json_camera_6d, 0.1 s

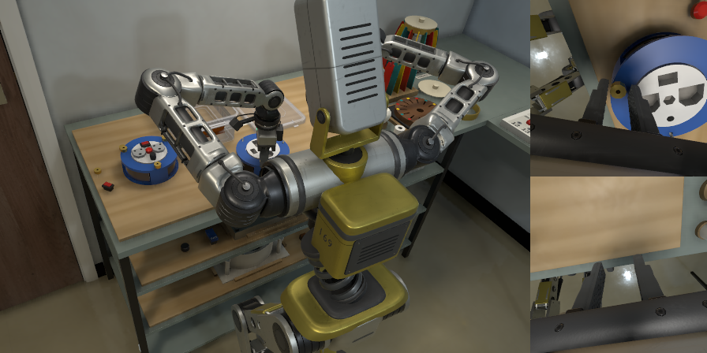R 278 -213 1351, -7 74 67, 84 -32 44, 37. L -4 -48 1256, -7 75 66, -5 -67 74, 26. Base. Camera 1705, 7 -74 -66
{"right": {"position": [0.278, -0.213, 1.351], "rotation": [-0.539, -0.590, 0.600, 0.839, -0.319, 0.440], "gripper": 0.037}, "left": {"position": [-0.004, -0.048, 1.256], "rotation": [-0.996, -0.014, -0.084, -0.053, -0.667, 0.744], "gripper": 0.026}, "base": [0.000, 0.000, 0.000]}

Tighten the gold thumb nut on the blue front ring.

{"right": {"position": [0.278, -0.213, 1.351], "rotation": [-0.539, -0.590, 0.600, 0.839, -0.319, 0.440], "gripper": 0.037}, "left": {"position": [-0.004, -0.048, 1.256], "rotation": [-0.996, -0.015, -0.084, -0.053, -0.667, 0.744], "gripper": 0.005}, "base": [0.000, 0.000, 0.000]}
